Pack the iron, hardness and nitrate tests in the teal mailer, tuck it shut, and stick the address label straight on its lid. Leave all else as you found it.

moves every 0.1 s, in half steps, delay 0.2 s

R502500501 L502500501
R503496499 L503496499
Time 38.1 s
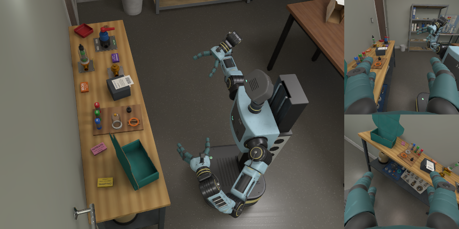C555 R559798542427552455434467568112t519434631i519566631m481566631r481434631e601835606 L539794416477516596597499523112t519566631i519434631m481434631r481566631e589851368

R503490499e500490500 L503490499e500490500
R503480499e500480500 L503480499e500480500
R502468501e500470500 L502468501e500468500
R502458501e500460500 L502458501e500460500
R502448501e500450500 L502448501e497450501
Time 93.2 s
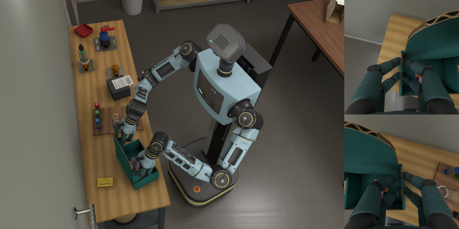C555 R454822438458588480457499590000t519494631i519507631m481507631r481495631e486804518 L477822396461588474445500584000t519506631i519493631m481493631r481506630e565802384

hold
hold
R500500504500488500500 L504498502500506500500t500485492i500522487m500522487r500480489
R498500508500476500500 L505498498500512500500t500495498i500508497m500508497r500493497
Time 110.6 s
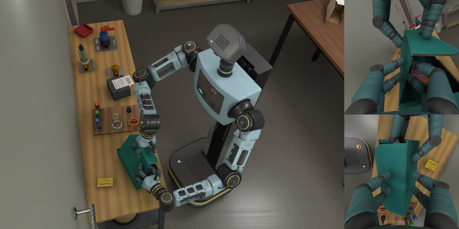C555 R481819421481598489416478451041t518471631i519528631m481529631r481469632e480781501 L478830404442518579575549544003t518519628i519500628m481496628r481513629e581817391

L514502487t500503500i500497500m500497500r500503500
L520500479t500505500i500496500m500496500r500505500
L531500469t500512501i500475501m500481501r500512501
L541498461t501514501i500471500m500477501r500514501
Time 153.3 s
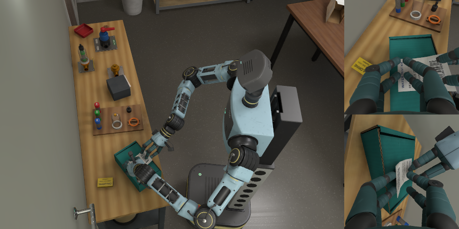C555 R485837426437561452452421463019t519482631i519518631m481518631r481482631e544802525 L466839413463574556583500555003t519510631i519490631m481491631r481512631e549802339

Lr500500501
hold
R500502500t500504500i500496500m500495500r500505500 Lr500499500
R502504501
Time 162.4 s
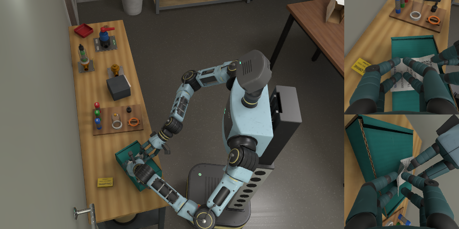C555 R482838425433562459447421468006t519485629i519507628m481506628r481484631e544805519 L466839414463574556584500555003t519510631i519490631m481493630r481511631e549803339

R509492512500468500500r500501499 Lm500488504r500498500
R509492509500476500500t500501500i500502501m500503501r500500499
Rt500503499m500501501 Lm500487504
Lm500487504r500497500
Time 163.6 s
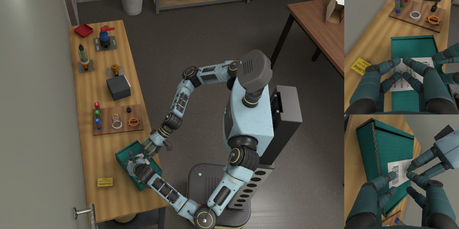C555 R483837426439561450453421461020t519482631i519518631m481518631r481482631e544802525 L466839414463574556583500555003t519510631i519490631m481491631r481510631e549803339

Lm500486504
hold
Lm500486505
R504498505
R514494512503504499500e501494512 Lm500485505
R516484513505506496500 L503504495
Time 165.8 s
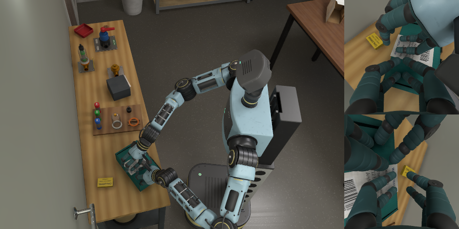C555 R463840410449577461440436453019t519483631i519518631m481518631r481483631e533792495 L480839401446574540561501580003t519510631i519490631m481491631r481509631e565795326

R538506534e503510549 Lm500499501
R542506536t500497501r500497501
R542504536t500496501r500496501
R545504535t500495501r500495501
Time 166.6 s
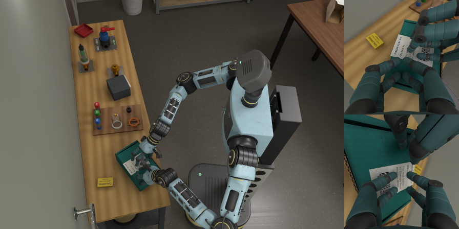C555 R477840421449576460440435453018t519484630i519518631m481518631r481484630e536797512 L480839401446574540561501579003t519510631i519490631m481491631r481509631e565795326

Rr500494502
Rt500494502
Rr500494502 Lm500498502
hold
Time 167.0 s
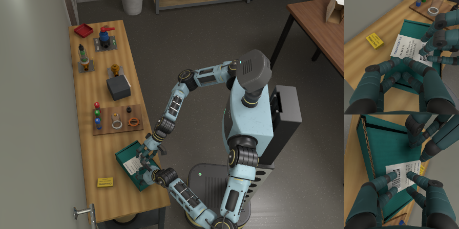C555 R480841423449576460440435453018t519483631i519518631m481518631r481483631e538798516 L480839401446574540561501580003t519510631i519490631m481491631r481509631e565795326

Rr500493502
R502492505t499481501i500512500m500512500r500480501 L504496500t500512500i500488500m500484501r500513500
R500468509t499474500i500515500m500515500r500474500 L505472496t500524500i500477500m500469500r500524500
R491444525t500473499r500473499 L511444476t500521500m500465499
R480428553t500480498r500479498e491460543 L520424447m500482499
R470418577t500498500r500499500 L532418424m500498499
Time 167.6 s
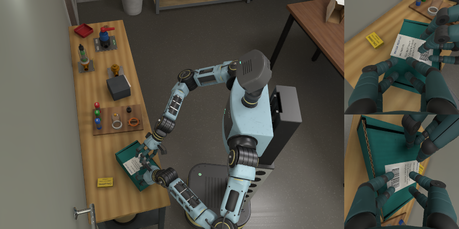C555 R480836425449577461439436453052t518462631i519530631m481530632r481463631e537796517 L481835400446574540560500580039t519529631i519473631m481468632r481527631e565792324

R464418592t500509501r500508501 L540420413i500497500m500505500
R466426588t500512501i500501500r500511501 L537428418m500505500e530254491
R472442573 L530442432
R480462550 L518458450m500502500
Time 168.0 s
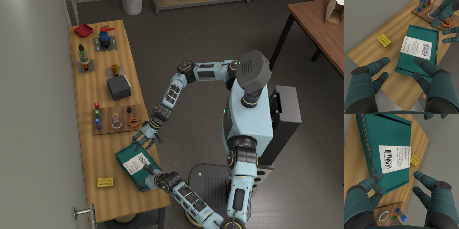C555 R475824437449576461440436453055t518461631i519532631m481533631r481461631e537788528 L486823387446574540561500580049t519533631i519468631m481464631r481533631e571755316

L509476471
R498492508
hold
hold
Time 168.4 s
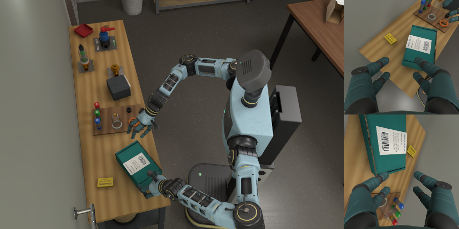C555 R472817445449576460440436453050t518467631i519533631m481533631r481466631e538786532 L488817379446574541561500580050t519533631i519467631m481467631r481533631e575740319

hold
hold
hold
R504498505 L504500502
hold
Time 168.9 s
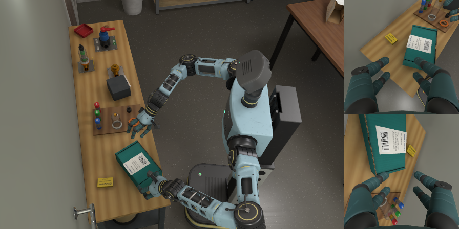C555 R472817445449577461440436453050t518467631i519533631m481533631r481466631e538786532 L488816379447574540561500580050t519533631i519467631m481467631r481533631e575740319

R504498505
hold
hold
hold
hold
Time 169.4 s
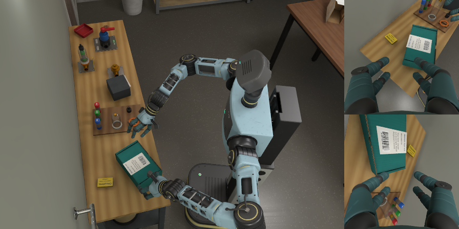C555 R472817445449577461440436453050t518467631i519533631m481533631r481466631e538785533 L488817379447574540561500580050t519533631i519467631m481467631r481533631e575740319

hold
hold
hold
hold
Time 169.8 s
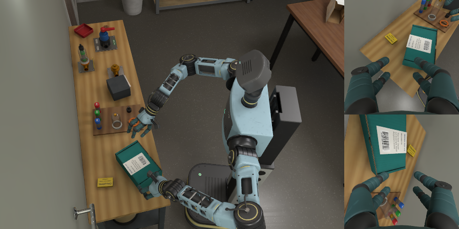C555 R472817445449577461439436453050t518467631i519533631m481533631r481466631e538786533 L488817379447574540561500580050t519533631i519467631m481467631r481533631e575740319

hold
hold
hold
hold
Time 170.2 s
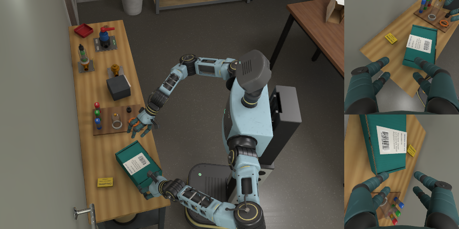C555 R472817445449577461439436453050t518467631i519533631m481533631r481466631e538786533 L488817379447574540561500580050t519533631i519467631m481467631r481533631e575740319

done
